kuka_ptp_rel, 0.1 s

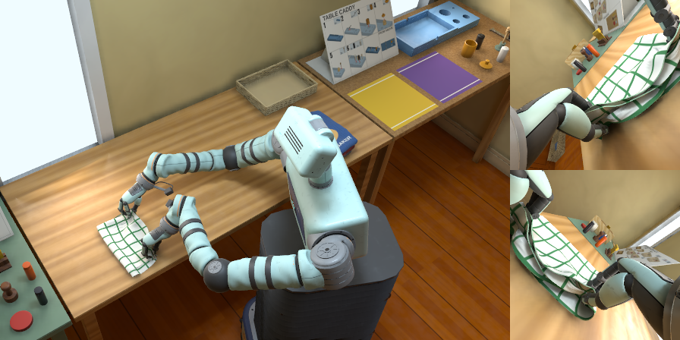R joints 36 35 -8 96 63 -72 17, 616 -232 35, 24 11 -97, 87 42 26, 2, tips 14 26 106, 22 39 104, 4 42 106. L joints 84 6 -75 71 67 -120 145, 556 -79 16, 14 7 -99, -90 -40 -16, 4, tips 13 -25 105, 18 -40 105, 3 -43 106. Torso joints 190. Base. Camera 501 943 1491, -17 -66 -73, -98 19 6

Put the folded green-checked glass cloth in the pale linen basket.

R: PTP_REL {A1 0.26, A2 0.07, A3 -0.02, A4 0.07, A5 0.11, A6 -0.30, A7 0.29}
R: GRIP(0.0)
L: PTP_REL {A1 0.14, A2 0.19, A3 0.37, A4 0.54, A5 0.48, A6 -0.79, A7 0.30}
L: GRIP(0.0)
